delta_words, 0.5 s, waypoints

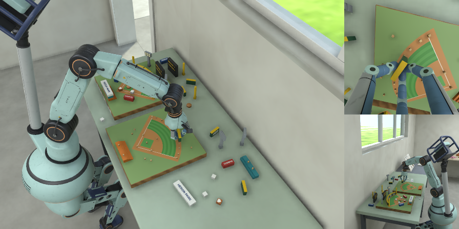R 15 1078 862, 8 100 3, -99 8 -15, 8, tips 0 -17 147, 6 6 144, -7 6 144. Base. Camera 1154, -1 74 68, 100 1 0

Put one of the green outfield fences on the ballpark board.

R left 1 down 14 near 1 tipaway 0 close 8t500509496i496495497m504495497
